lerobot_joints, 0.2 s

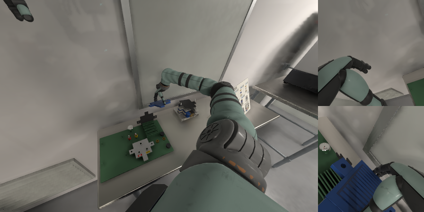R joints 30 78 -30 85 110 -86 47, 440 -470 226, -35 22 -91, 91 -14 -39, 81, tips 13 -19 100, 18 93 102, 3 93 104. L joints 140 25 -79 53 142 -119 100, 423 -76 688, 0 0 -100, -100 0 0, 81, tips 13 10 103, 18 -89 104, 3 -90 105. Torso joints 441. Base. Head -46 41. Camera 52 -64 692, 52 -54 -66, -72 -70 0
{"right_j1.pos": 30.5, "right_j2.pos": 78.3, "right_j3.pos": -29.6, "right_j4.pos": 84.8, "right_j5.pos": 110.0, "right_j6.pos": -86.4, "right_j7.pos": 47.3, "right_grip.pos": 100, "right_thumb_x.pos": 12.5, "right_thumb_y.pos": -18.7, "right_thumb_z.pos": 99.6, "right_index_x.pos": 18.1, "right_index_y.pos": 93.0, "right_index_z.pos": 102.0, "right_middle_x.pos": 3.2, "right_middle_y.pos": 92.6, "right_middle_z.pos": 104.5, "left_j1.pos": 140.0, "left_j2.pos": 24.6, "left_j3.pos": -79.0, "left_j4.pos": 53.2, "left_j5.pos": 141.9, "left_j6.pos": -119.3, "left_j7.pos": 100.3, "left_grip.pos": 100, "left_thumb_x.pos": 12.7, "left_thumb_y.pos": 10.3, "left_thumb_z.pos": 103.3, "left_index_x.pos": 17.8, "left_index_y.pos": -89.0, "left_index_z.pos": 104.3, "left_middle_x.pos": 3.4, "left_middle_y.pos": -89.5, "left_middle_z.pos": 105.3, "t1.pos": 441.2, "forward.pos": 0.0, "left.pos": 0.0, "turn_left.pos": 0.0, "pan.pos": -45.7, "tilt.pos": 41.3}

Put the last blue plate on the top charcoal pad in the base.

{"right_j1.pos": 21.7, "right_j2.pos": 83.1, "right_j3.pos": -24.0, "right_j4.pos": 82.8, "right_j5.pos": 111.8, "right_j6.pos": -78.9, "right_j7.pos": 38.4, "right_grip.pos": 100, "right_thumb_x.pos": 11.5, "right_thumb_y.pos": 9.3, "right_thumb_z.pos": 105.6, "right_index_x.pos": 17.5, "right_index_y.pos": 69.3, "right_index_z.pos": 106.8, "right_middle_x.pos": 4.2, "right_middle_y.pos": 75.6, "right_middle_z.pos": 106.5, "left_j1.pos": 140.0, "left_j2.pos": 24.6, "left_j3.pos": -79.0, "left_j4.pos": 53.3, "left_j5.pos": 141.8, "left_j6.pos": -119.3, "left_j7.pos": 100.3, "left_grip.pos": 100, "left_thumb_x.pos": 12.7, "left_thumb_y.pos": 10.3, "left_thumb_z.pos": 103.3, "left_index_x.pos": 17.8, "left_index_y.pos": -89.0, "left_index_z.pos": 104.3, "left_middle_x.pos": 3.4, "left_middle_y.pos": -89.5, "left_middle_z.pos": 105.3, "t1.pos": 441.3, "forward.pos": 0.0, "left.pos": -0.1, "turn_left.pos": 0.0, "pan.pos": -45.7, "tilt.pos": 41.3}
